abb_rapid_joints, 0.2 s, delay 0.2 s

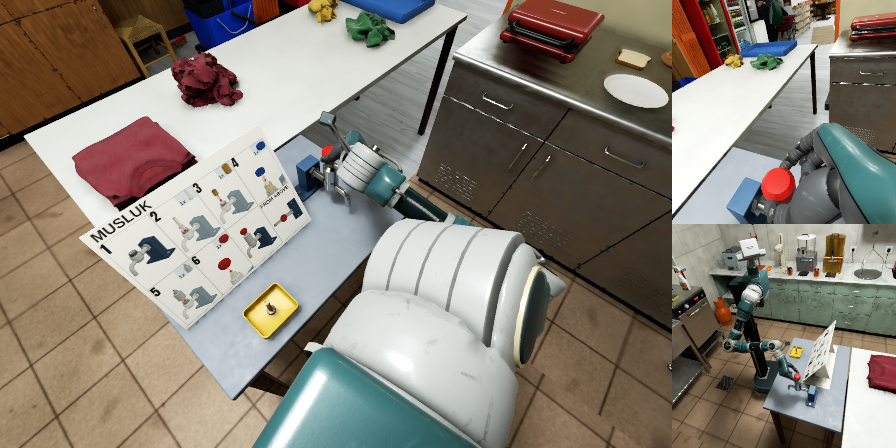R joints -30 34 31 122 2 -65 110, 394 -515 206, 71 -4 -70, -5 -100 0, 21, tips 15 21 124, 15 70 125, 6 45 63, -10 42 56, -22 42 51. Torso joints 821. Base. Head -57 57. Camera 88 -64 729, 29 -45 -84, -84 -54 0
MoveAbsJ [-30.1,34.5,30.9,122.0,2.3,-64.5,110.3], vmax, fine, tool0;
g_MoveTo 20.9;
Set_thumb [14.8,21.4,124.3];
Set_index [14.8,69.8,125.3];
Set_middle [6.3,44.8,63.0];
Set_ring [-10.0,42.1,56.0];
Set_little [-22.0,42.1,50.7];
Set_torso [821.3];
Set_base [0.0,0.0,0.0];
Set_head [-57.3,57.2];

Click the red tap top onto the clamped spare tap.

MoveAbsJ [-29.9,33.8,30.3,120.9,1.6,-63.3,110.3], vmax, fine, tool0;
g_MoveTo 5.5;
Set_thumb [16.5,38.9,120.0];
Set_index [17.3,52.0,120.4];
Set_middle [6.3,44.9,63.1];
Set_ring [-10.2,42.3,55.9];
Set_little [-21.4,41.6,50.9];
Set_head [-57.3,57.1];
